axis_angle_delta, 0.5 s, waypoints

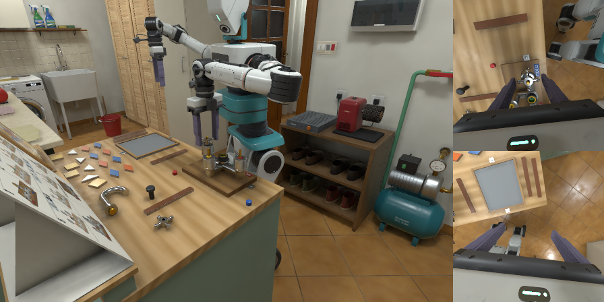R 384 -216 260, 0 0 -100, 0 -100 0, 128. L 308 267 112, 0 0 -100, -93 -37 0, 70. Base. Camera 584 1122 481, -35 -84 -42, -92 39 -2

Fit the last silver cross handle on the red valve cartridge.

left position: 0.7 0.8 6.6; rotation: -0.03 -1.00 -0.01 0.2; gripper: 7.4
base: 0.0 0.0 0.0
